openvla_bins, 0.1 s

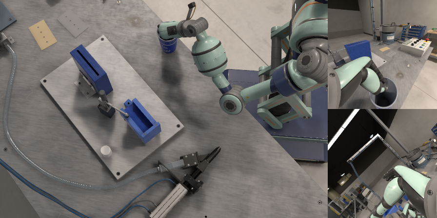R 139 -534 1540, -8 97 -21, -100 -9 -1, 96, tips 15 -12 123, 21 106 124, 4 106 125, -13 107 122. L 10 -334 1866, -4 -20 98, 98 -20 0, 0, tips 15 -33 125, 17 -52 126, 6 -44 71, -10 -40 63. Camera 1829, -5 -34 -94

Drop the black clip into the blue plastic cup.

128 128 128 128 128 128 255 128 128 128 128 128 128 128 128 128 128 128 128 128 128 128 128 128 128 0 128 129 127 128 125 129 128 128 128 128 128 127
